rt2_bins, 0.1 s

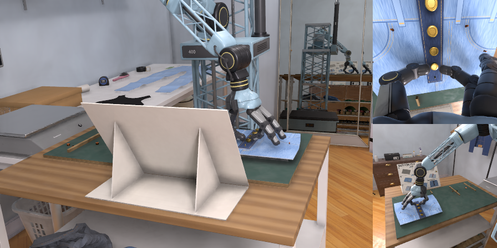R 668 364 45, 2 14 -99, 9 99 15, 19, tips 0 -23 158, 30 108 169, 0 20 161, -30 107 170. Base. Camera 1952 777 520, -86 -43 -29, -43 90 -7

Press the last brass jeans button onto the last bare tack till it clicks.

0 128 128 128 128 128 128 220 128 128 128 128 130 126 128 128 128 128 132 125 128 128 128
